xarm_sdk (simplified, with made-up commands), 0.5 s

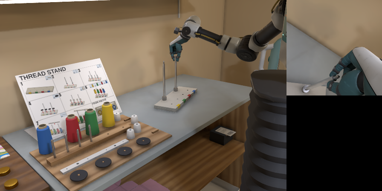R 507 -574 213, 0 0 -100, 85 -53 0, 0, tips 13 37 125, 17 58 125, 6 44 67, -10 40 59, -21 40 53. Base. Camera 233 861 523, 30 -89 -34, -95 -30 -5
arm.set_servo_cartesian([507.3, -573.9, 213.3, -179.9, -0.1, 57.7])
arm.set_gripper_position(0)
arm.move_thumb(13.4, 36.6, 124.7)
arm.move_index(16.6, 58.4, 125.4)
arm.move_middle(6.5, 44.0, 66.7)
arm.move_ring(-9.5, 40.0, 58.5)
arm.move_little(-21.2, 40.0, 52.9)
base.move(0.0, 0.0, 0.0)

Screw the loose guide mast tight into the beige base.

arm.set_servo_cartesian([507.9, -572.9, 213.3, -180.2, 0.0, -5.2])
arm.move_thumb(18.4, 53.4, 118.9)
arm.move_index(18.7, 44.0, 120.4)
arm.move_middle(6.5, 45.0, 62.9)
arm.move_ring(-10.5, 41.8, 56.6)
arm.move_little(-21.1, 40.9, 51.6)
base.move(-0.1, 0.0, 0.0)
